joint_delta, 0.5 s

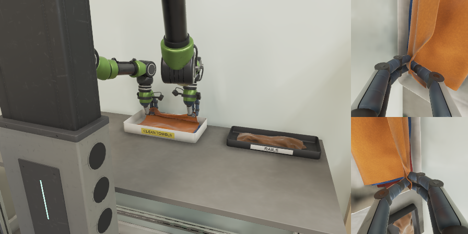R joints -12 17 69 3 -99 13, 593 -117 86, 45 0 -89, 89 0 45, 0, tips 0 -5 146, 12 6 148, -12 4 147. L joints -15 17 63 2 -88 15, 605 99 60, 53 0 -85, -85 0 -53, 0, tips 0 4 146, 12 -5 147, -12 -6 148. Torso joints 834. Base. Camera -596 -514 566, 86 35 -37, 38 -93 0

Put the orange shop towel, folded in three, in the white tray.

R496486492512467505500t500518491i500485492m500487493 L494470529499512506500t500483491i500513494m500516493 B500500500
